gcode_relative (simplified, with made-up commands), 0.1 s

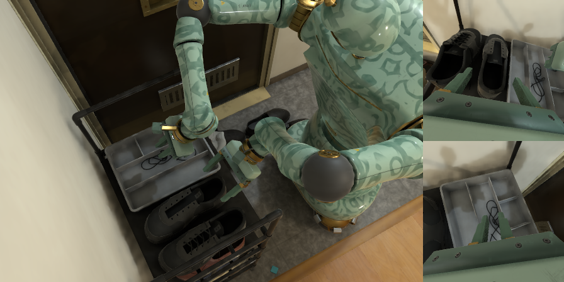R 686 -150 710, 53 -27 -81, -13 -96 23, 22. L 592 21 721, 78 3 -62, 4 -100 0, 90. Camera 756 354 1680, -20 -42 -89, -89 46 -2

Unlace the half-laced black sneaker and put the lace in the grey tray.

T1 G91 G1 X-2.9 Y-0.6 Z17.8
T2 G91 G1 X-8.0 Y0.7 Z9.4
